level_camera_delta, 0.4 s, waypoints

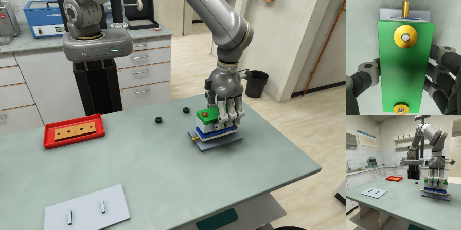R 162 447 589, 1 100 0, 38 0 -92, 53, tips 0 -39 176, 30 37 178, 0 37 178, -30 37 178. Base. Camera 545, 1 60 80, 100 -2 0

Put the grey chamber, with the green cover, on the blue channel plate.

R500513501499500501485t500510498i500495499m500495499r500495499 B500500501
